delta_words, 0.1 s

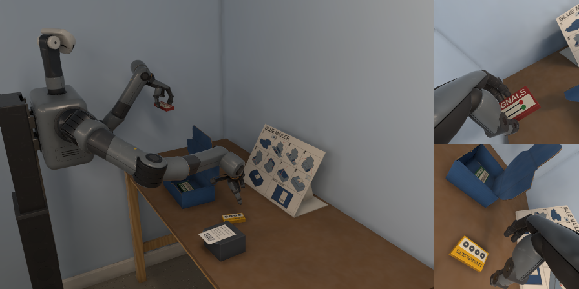R 67 842 1511, 26 96 5, -11 -2 99, 76, tips 17 0 124, 28 93 125, 6 93 124, -13 40 67. L -278 604 2031, 4 100 -1, -76 3 -65, 45, tips 16 -16 124, 26 -77 125, 6 -77 125, -14 -43 56. Base. Camera 1759, -1 38 93, 100 2 0

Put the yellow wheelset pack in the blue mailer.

R right 27 down 5 ccw 5t500501500i500500500m500500500r500500500 L right 0 tipaway 0 close 15t501489499i500505500m500505499r500500501 B500500500
